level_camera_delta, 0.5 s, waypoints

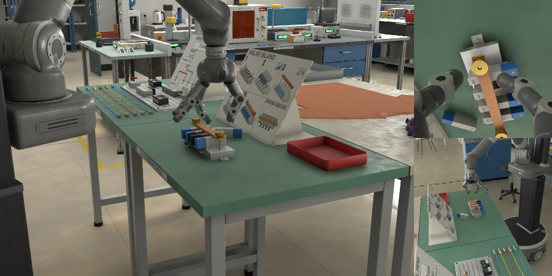R 27 358 1431, 2 100 2, -99 2 -10, 43, tips 0 -38 176, 30 120 161, 0 28 177, -30 120 161. Camera 1289, 0 29 96, 100 1 0

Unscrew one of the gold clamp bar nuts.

R505509505498512503497t500505500i500503498m500502501r500503498
